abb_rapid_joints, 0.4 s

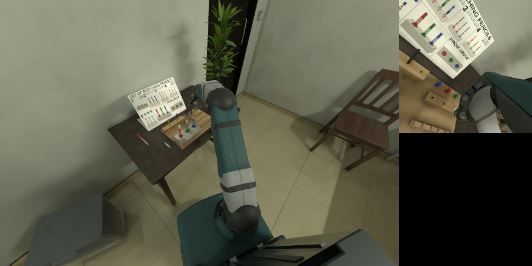R joints 7 47 73 19 -21, 776 -86 120, 6 -22 -97, 99 17 3, 12, tips 15 28 125, 15 65 125, 7 43 74. Torso joints 529. Base. Camera 14 148 728, 62 -21 -75, -32 -95 0
MoveAbsJ [7.0,46.6,73.5,19.3,-20.9], vmax, fine, tool0;
g_MoveTo 11.5;
Set_thumb [15.2,28.0,124.8];
Set_index [15.0,65.5,125.4];
Set_middle [6.7,43.5,74.1];
Set_torso [528.9];
Set_base [0.0,0.0,0.0];

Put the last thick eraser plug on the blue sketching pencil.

MoveAbsJ [9.7,58.7,58.8,21.6,-20.3], vmax, fine, tool0;
g_MoveTo 11.6;
Set_thumb [15.4,28.0,124.8];
Set_index [15.0,66.1,125.4];
Set_middle [6.6,43.7,73.8];
